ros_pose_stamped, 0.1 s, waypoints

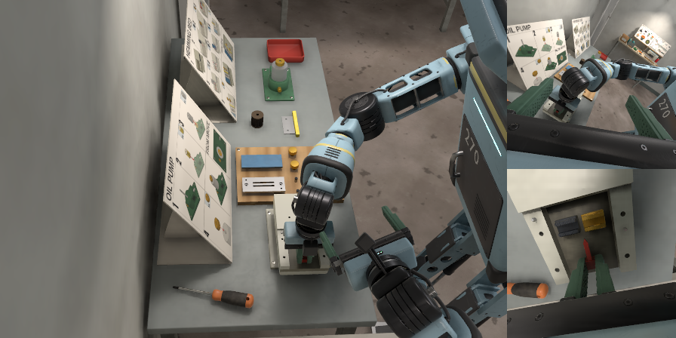R 477 84 65, 0 0 -100, -100 0 0, 13. L 434 236 405, 15 -93 -32, -93 -25 27, 110. Base. Camera 667 791 1193, -5 -66 -75, -100 5 3
right_pose: {position: {x: 0.4772, y: 0.0840, z: 0.0647}, orientation: {x: -0.707, y: 0.707, z: -0.002, w: 0.000}}
right_gripper: {position: 0.0127}
left_pose: {position: {x: 0.4345, y: 0.2357, z: 0.4049}, orientation: {x: 0.690, y: -0.429, z: 0.385, w: 0.438}}
left_gripper: {position: 0.1100}
base: {forward: 0.0000, left: 0.0000, turn_left: 0.000}

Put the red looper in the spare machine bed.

right_pose: {position: {x: 0.4772, y: 0.0840, z: 0.0607}, orientation: {x: -0.709, y: 0.705, z: -0.002, w: 0.004}}
right_gripper: {position: 0.0000}
left_pose: {position: {x: 0.4344, y: 0.2360, z: 0.4053}, orientation: {x: 0.689, y: -0.431, z: 0.383, w: 0.439}}
base: {forward: 0.0000, left: 0.0001, turn_left: 0.000}
